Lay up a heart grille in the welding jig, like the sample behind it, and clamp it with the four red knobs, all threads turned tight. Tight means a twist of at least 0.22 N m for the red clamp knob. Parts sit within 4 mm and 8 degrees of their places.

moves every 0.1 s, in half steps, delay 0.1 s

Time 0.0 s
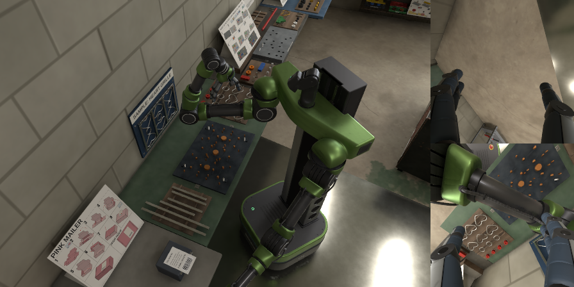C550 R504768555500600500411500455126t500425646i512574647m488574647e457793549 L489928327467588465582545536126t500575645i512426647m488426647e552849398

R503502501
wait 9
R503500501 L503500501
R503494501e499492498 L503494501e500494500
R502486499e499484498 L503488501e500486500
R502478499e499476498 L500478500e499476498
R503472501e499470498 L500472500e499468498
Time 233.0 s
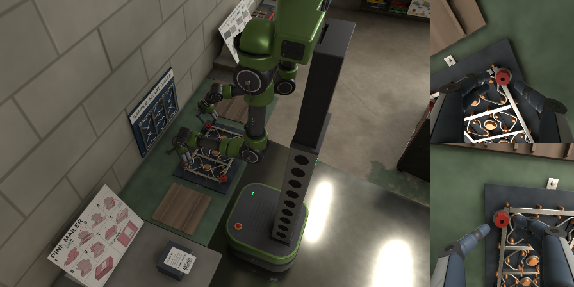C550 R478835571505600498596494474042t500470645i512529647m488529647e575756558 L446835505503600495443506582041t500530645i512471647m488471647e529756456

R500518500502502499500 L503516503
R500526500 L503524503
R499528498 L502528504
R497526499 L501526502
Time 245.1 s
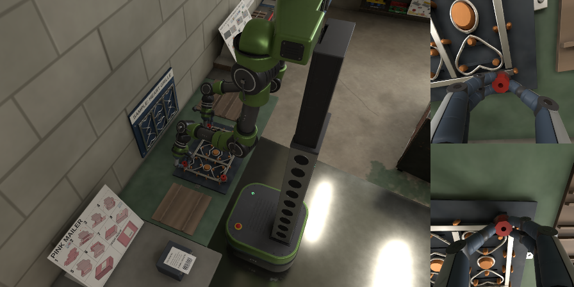C550 R477842571503600506540493591018t500482644i512518646m488517646e561756561 L446843505506600505426507433017t500517644i512482646m488483646e519756463

R501500502501628502500 L506502504501630502500
R502500504502618504500t500519492i500485495m500484494 L505502502501620502500t500481492i500516494m500514494
R501500502502602504500t500506498i500495499m500495499 L505502502502604504500t500494498i500505499m500504499
R501500502502584504500t500499500i500501500m500501500 L504502500502584504500t500501500i500499500m500499500
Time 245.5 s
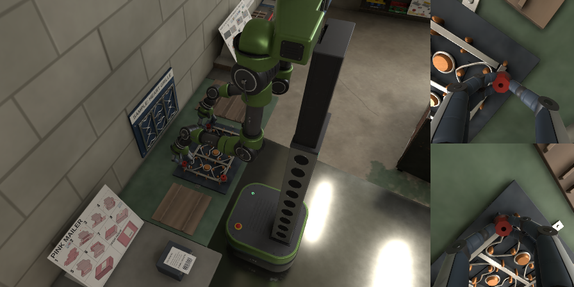C550 R477842571507600502593492537018t500482644i512518646m488517646e569756559 L446843505508600499400508505018t500518644i512483646m488483646e526756458

R501500502502552504500t500498500i500502500m500502500 L503502501503552503500t500502500i500498500m500497500
Rt500498500i500504500m500503500 Lt500502500i500496500m500496500
R500502500501508502500t500497500i500505500m500505500 Lt500503500i500495500m500495500
Rt500495500i500506500m500507500 Lt500504500i500494500m500494500
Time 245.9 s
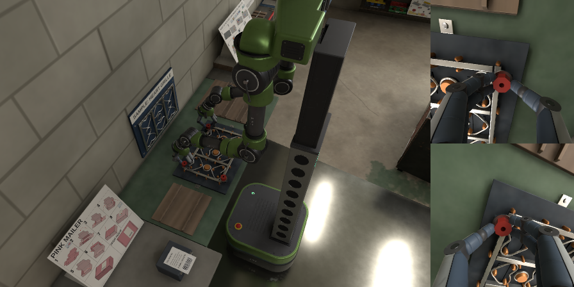C550 R477842571506600500600494500024t500479645i512520646m488519647e572756558 L447843505506600497409506541024t500521645i512480646m488481646e528756457

R502502499t500495500i500504500 Lt500505500i500496500
Ri500502500m500503500 Lt500503501m500497501
hold
hold
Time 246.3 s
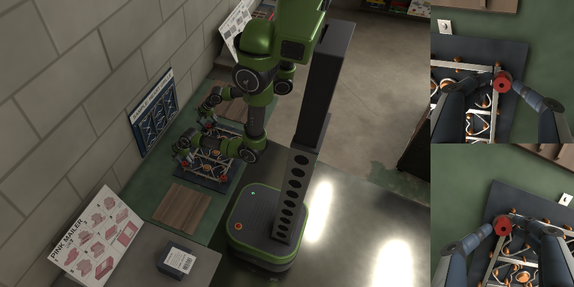C550 R477842571506600500600494499035t500474645i512525646m488526647e572756558 L447843505506600498409506542034t500526645i512475646m488475647e528756457

hold
L500500500
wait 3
R502502499500474500500 L500502500500476500500
R502502499499446498500 L502502499500448500500
R502502499499418498500 L502502499499418498500
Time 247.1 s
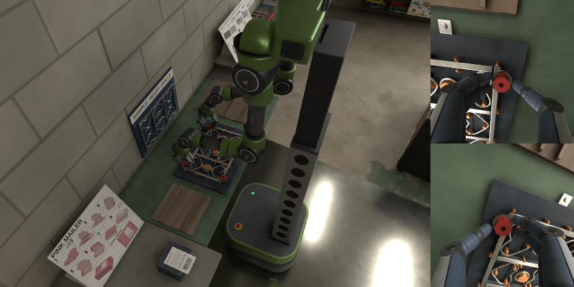C550 R477842571506600501600494502035t500473645i512525646m488526647e572756558 L446843505506600498408506539034t500526646i512475646m488474647e528756457

R502500499500400500500 L501502497498400501500
R501500497499384503500 L499500498498384501500
R501500497499372503500 L499500498498372501500
R499502498498364501500 L499500498500364500500
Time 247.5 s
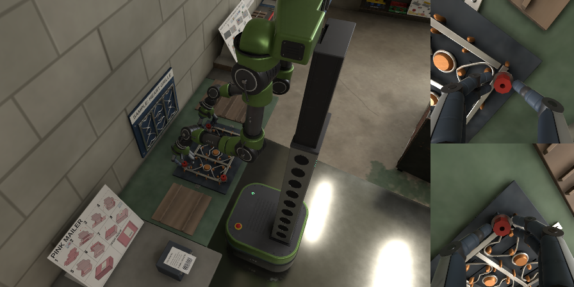C550 R478842571506600504583493555035t500473645i512525646m488526647e568756559 L447843505507600501401507485034t500526646i512475646m488474647e525756459

R500502500500362500500 L499502498500362500500
R500502500500362500500 L502502499498360501500
R502500499499362498500 L502502499498360501500
R503500501499360498500 L504500498497360499500
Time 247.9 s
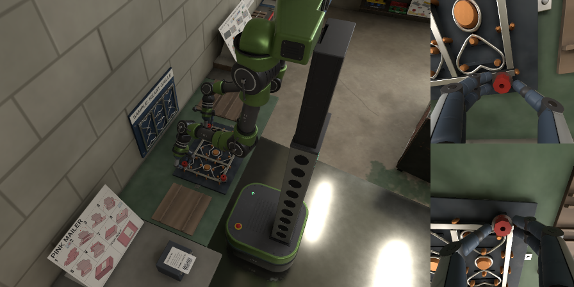C550 R478843571500600507517493598035t500473645i512525646m488526647e558755562 L447843505504600506444507417034t500526646i512475646m488474647e517756465

R503500501499360498500 L504500498499362498500
R504500500499362498500 L504500498499362498500
R503500501499362498500 L504500498499362498500
R503500501499362498500 L504500500499362498500
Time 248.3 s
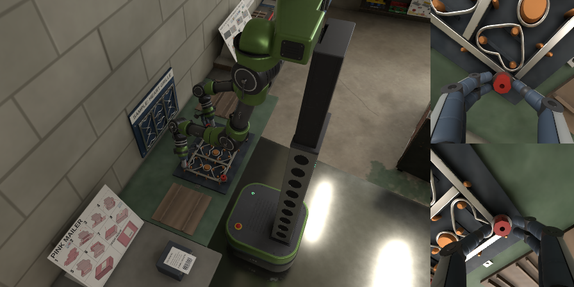C550 R478842571495600505438493578035t500473645i512525646m488526647e547753564 L447843505498600506525507403034t500526646i512475646m488474647e508754471

R503500501499362498500 L503500501502362499500
R502500499500362500500 L503502501502362499500
R502502499502362499500 L502500499500362500500
R502502499502360499500 L503500501499362498500
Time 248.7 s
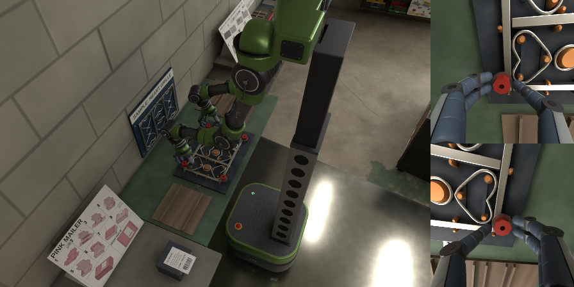C550 R478842572494600499400494506035t500473645i512525646m488526647e543751562 L447843505494600503588507454034t500526646i512475646m488474647e504753471

R501502502502360499500 L503500501501362497500
R501500502502362499500 L503502501502362499500
R501500502502362499500 L503502501502360499500
R500500500500362500500 L503502501502360499500
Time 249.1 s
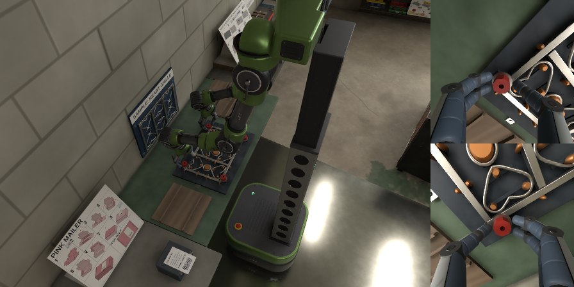C550 R478842572496600495429494430035t500474645i512525646m488526647e547753559 L447843506494600498594506535034t500526646i512475646m488474647e507754467

R502500499500362500500 L501500502502362499500
R502500499501362502500 L500500500500362500500
R502502499501362502500m500499500 L500500500500362500500t500499500m500501500
R500502500501374502500t500504501i500496501m500495500 L500500500501374502500t500494500i500504501m500505500
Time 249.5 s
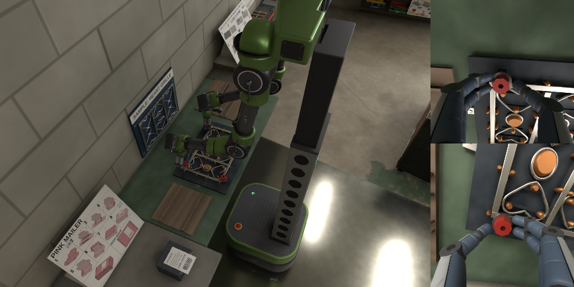C550 R477842572501600493505493400035t500474645i512525646m488526647e558755558 L447843506498600494536506593034t500526646i512475646m488474647e516756462

R500502500501394502500 L500500500501396502500
R500500500501428502500t500504500i500495500m500495500 L500502500501430502500t500494500i500505500m500505500
Rt500505500i500494500m500495500 L500502500501462502500t500494500i500506500m500505500
R500502500501486502500t500506500i500494500m500495500 Lt500499500i500506500m500505500
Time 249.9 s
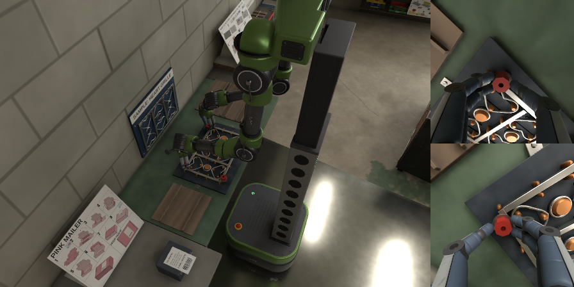C550 R477842572505600496565493425027t500477646i512522647m488521647e567756558 L447842506502600494472506596025t500521646i512478647m488479647e524756459

Ri500498500m500495500 Li500502500m500501500
Rt500501499i500497499m500498499 Lt500488495i500509497m500510497
R502502499t500512495i500488496m500490496 Lt500476489i500516493m500518493
R502502499500518500500t500523489i500480492m500482492 L503502501500516500500t500470484i500522490m500524490
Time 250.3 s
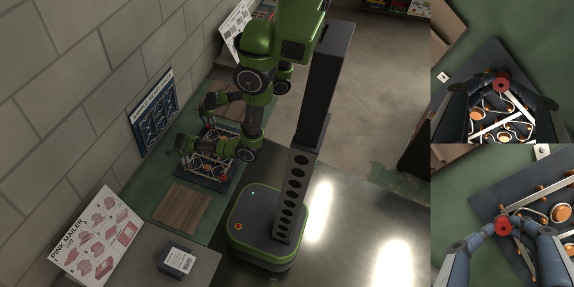C550 R477842572504600496570494429022t500480646i512520647m488519647e568756558 L447842506502600494465506594021t500520646i512481647m488480647e525756458

R502502499500542500500t500528485i500476489m500477490 L503502501500542500500
R503502501500576500500i500477490 L504500498500576500500i500522490
R503500501500606500500 L504500498500606500500t500473486
R504500500500628500500 L504500498500626500500
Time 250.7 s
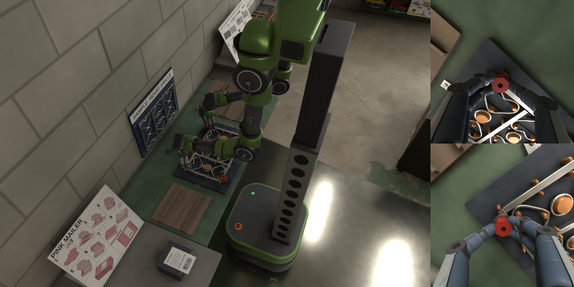C550 R477843572504600495553494416018t500482644i512518646m488517646e566756558 L447843506501600494486506599018t500517644i512482646m488482647e523756459

R504500500500636500500 L504500498502636499500
R504500498502638499500 L503500497502640499500
R504500498501638497500 L501500497502640499500
R504500498501638497500 L501500497499640498500
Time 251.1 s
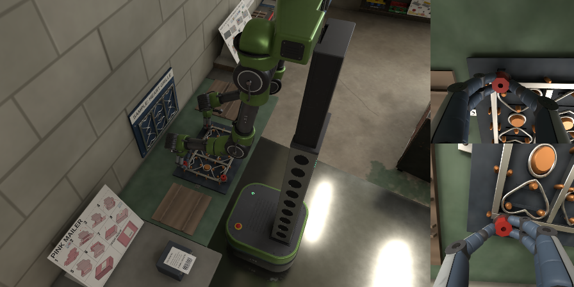C550 R478843572498600494478493403018t500482644i512518646m488517646e555755558 L447843506496600495560506580018t500517644i512482646m488482647e514756463

R501500497499640498500 L501500497499638498500
R501500497500640500500 L499500498499638498500
R501500497500640500500 L499500498500638500500
R501500497499638498500 L499500498498640501500
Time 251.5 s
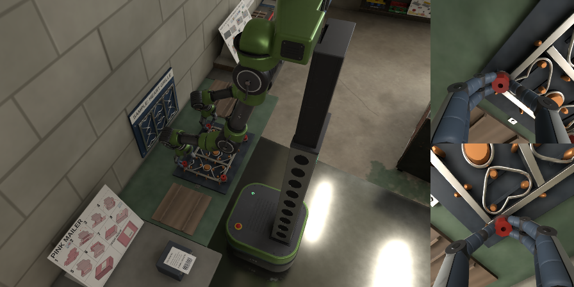C550 R478843571495600497413494452018t500482644i512518646m488517646e545752560 L448843505494600500599506509018t500517644i512482646m488482647e505754468

R501500497497638499500 L497500499498640501500
R499500498497638499500 L498500501498640501500
R499500498500640500500 L498500501498640501500
R499500498500640500500 L498500501498640501500
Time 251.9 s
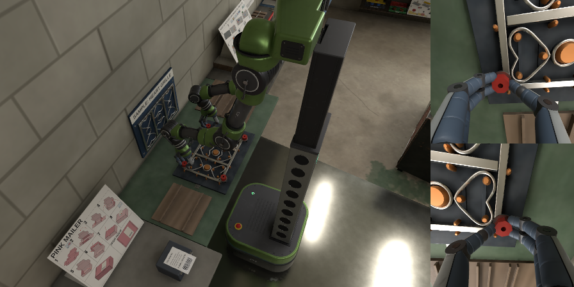C550 R478843571494600502405494532018t500482644i512518646m488517646e543752563 L447843505496600505573507432018t500517644i512483646m488482646e504753472

R499500498500640500500 L499500503498640501500
R499500498498640501500 L499500503499640503500
R498500501498640501500 L499500503501642502500
R498500501499640503500 L500500504501642502500
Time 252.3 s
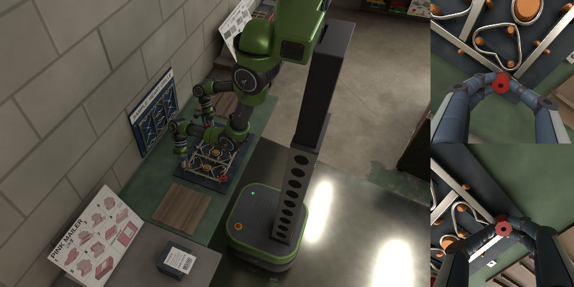C550 R478843571498600506461494592018t500482644i512518646m488517646e550753564 L447843504501600507499507400018t500517644i512483646m488482646e510754470

R498500501501638502500 L500500504499642503500
R498500501501638502500 L500500504499640503500
R501500502501638502500 L503500505502640504500
R501500502499634503500 L503500505502636504500
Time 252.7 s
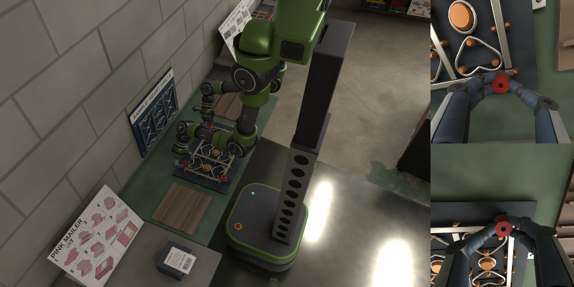C550 R477843571503600506542493590018t500482644i512518646m488517646e561756561 L446843505506600504425507435018t500517644i512483646m488482646e519756463

R501500502499626503500 L504500505502628504500
R501500502501616502500t500518493i500485495m500485495 L503500503502616504500t500481492i500514494m500515494
R501500502501600502500t500504499i500496499m500496499 L503500503502602504500t500495499i500503499m500504499
R501500502502580504500t500499500i500501500m500501500 L503500503503580503500t500501500i500499500m500499500
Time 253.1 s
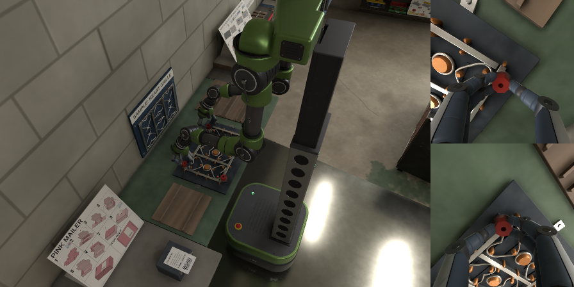C550 R477843571507600502594493535018t500482644i512518646m488517646e569756559 L446843505507600499400507506018t500518644i512483646m488482646e526756458

R501500502501548502500t500498500i500502500m500502500 L501500502503550503500t500502500i500498500m500497500
R500502500501522502500t500497500i500503500m500503500 Lt500502500i500497500m500496500
Rt500496500i500505500m500506500 Lt500504500i500495500m500494500
R502502499t500494500i500506499m500506499 Lt500506500i500494500m500494500
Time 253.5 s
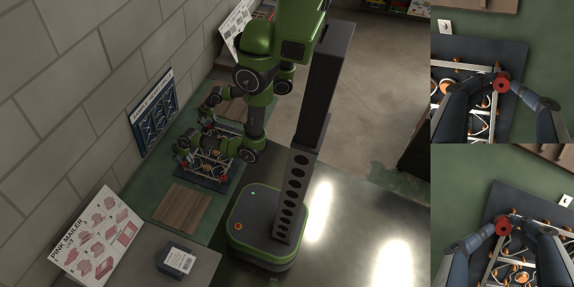C550 R477842571506600500600494500024t500479645i512521647m488520647e571756558 L446843505505600498409506542024t500521645i512480646m488480647e528756457

Rt500496501i500504500m500505500 L501500502500500500500t500505500m500496500
Ri500502500
Rm500501500
L502502499
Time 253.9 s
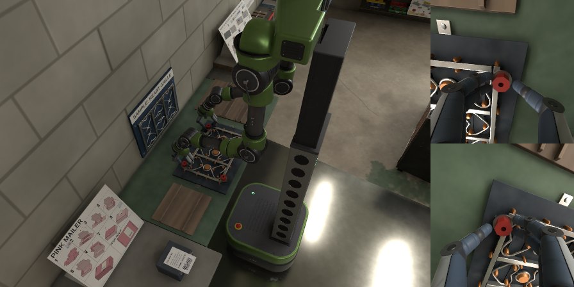C550 R477843571506600500600494499035t500474646i512526647m488525646e572756558 L446843506505600498410506542035t500527645i512475646m488474647e528756457

hold
hold
L504504498
hold
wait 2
